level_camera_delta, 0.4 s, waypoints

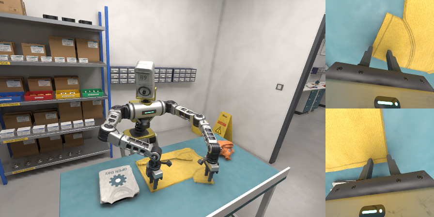R 3 721 708, 0 100 0, 49 0 -87, 38. L 344 722 795, 0 100 0, -16 0 99, 38. Base. Camera 1555, 3 34 94, 100 -8 0

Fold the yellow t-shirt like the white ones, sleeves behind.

R500519500500500500500 L500519500501499501500 B499500500
